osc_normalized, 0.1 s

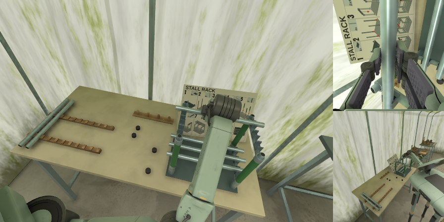R 865 -111 300, 58 33 -75, -64 -38 -67, 21. Base. Camera 348 -272 781, 57 43 -70, 67 -74 9

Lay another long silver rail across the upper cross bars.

[0.004, 0.000, -0.007, -0.011, -0.004, -0.002, 1.00, 0.000, 0.000, 0.000]
